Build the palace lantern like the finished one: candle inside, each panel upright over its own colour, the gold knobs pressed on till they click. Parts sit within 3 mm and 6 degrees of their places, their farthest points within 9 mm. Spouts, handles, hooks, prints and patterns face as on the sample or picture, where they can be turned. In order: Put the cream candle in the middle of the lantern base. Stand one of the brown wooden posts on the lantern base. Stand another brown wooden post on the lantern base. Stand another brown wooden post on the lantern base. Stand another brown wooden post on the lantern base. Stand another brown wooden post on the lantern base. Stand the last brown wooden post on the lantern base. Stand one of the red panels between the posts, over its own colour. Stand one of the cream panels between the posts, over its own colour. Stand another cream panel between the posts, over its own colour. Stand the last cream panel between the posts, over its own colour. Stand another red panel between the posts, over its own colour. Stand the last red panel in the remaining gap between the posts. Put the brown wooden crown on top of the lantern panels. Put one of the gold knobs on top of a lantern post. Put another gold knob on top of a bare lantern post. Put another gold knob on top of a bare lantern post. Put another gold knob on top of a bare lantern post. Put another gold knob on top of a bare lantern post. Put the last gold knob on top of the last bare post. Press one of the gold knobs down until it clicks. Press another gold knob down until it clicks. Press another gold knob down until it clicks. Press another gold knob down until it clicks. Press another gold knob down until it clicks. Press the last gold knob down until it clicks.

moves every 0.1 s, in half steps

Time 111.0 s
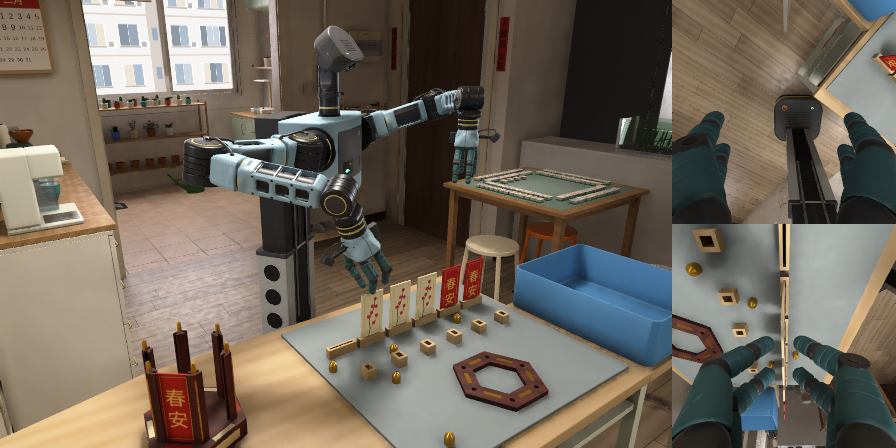C519 R519617489531593520446500584018t518483631i519517631m481517631r481483631e431552503 L596584604500600500463500407112t519566631i519434631m481434631r481566631e586541679

R493526496e500508500
R494534498
R496534499
R497528500
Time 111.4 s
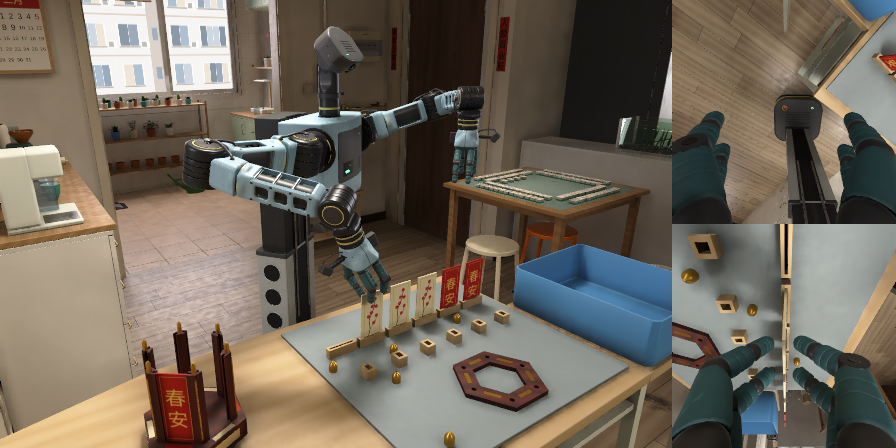C519 R519622488532593520446500584018t518483631i519517631m481517631r481483631e431553503 L596584604500600500463500407112t519566631i519434631m481434631r481566631e586541679

R499518502
hold
hold
hold
Rt500505500i500495500m500496500r500505500
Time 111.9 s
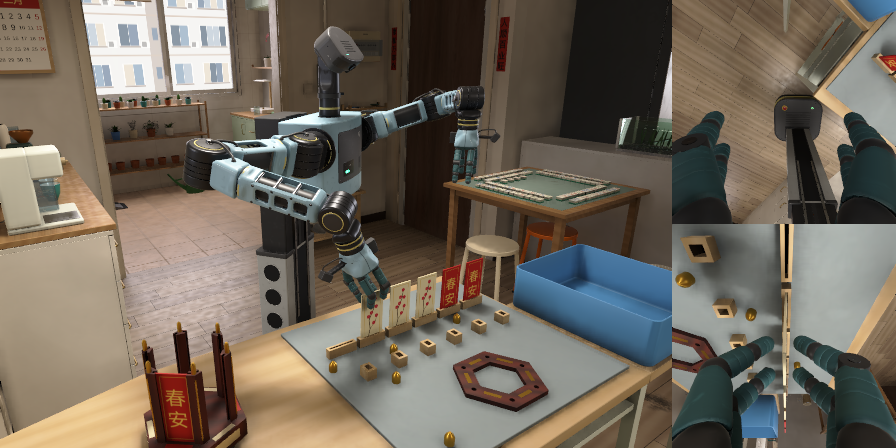C519 R519625488532593520446500584018t518483631i519517631m481517631r481483631e432553502 L596584604500600500463500407112t519566631i519434631m481434631r481566631e586541679

R499500502
Rt500505500i500495500m500496500
Rt500505500i500495500m500496500r500505500
Rt500505500i500495500m500496500r500505500
